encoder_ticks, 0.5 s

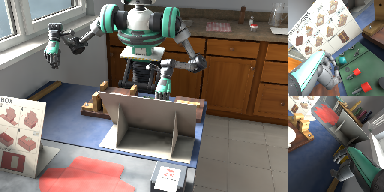R joints 16 48 18 117 57 -92 -1, 470 -379 967, 0 0 -100, 98 21 0, 27, tips 15 26 124, 24 68 125, 6 68 125, -10 40 66, -22 39 59. L joints 15 38 -15 118 22 -75 28, 505 237 824, 6 0 -100, -100 2 -6, 7, tips 18 -31 107, 18 -62 108, 7 -44 66, -10 -42 59, -22 -41 54. Torso joints 234. Base. Camera 1766 487 1542, -86 -23 -46, -26 97 0
2235,2593,2250,3379,2700,1002,2041,27,15,26,124,24,68,125,6,68,125,-10,40,66,-22,39,59,2218,2476,1881,3396,2300,1199,2367,7,18,-31,107,18,-62,108,7,-44,66,-10,-42,59,-22,-41,54,234,0,0,2048

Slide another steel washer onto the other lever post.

2235,2592,2250,3379,2700,1002,2040,27,15,26,124,24,67,125,6,68,125,-10,40,66,-21,39,59,2374,2290,1702,3310,2092,1165,2446,4,18,-33,105,18,-60,107,7,-44,66,-10,-41,59,-21,-41,54,234,0,0,2048
